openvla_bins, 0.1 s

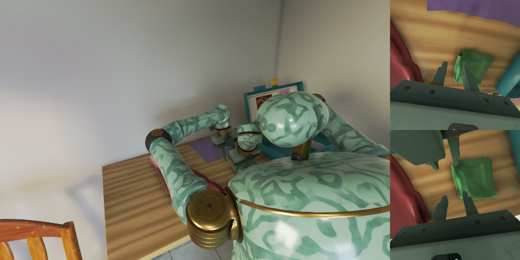R 191 152 793, 4 66 75, 91 -33 24, 35. L 157 124 867, 24 90 36, 92 -33 22, 35. Base. Camera 544, -8 -91 -40

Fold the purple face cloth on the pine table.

128 128 128 128 128 128 82 128 128 128 128 128 128 82 130 128 129
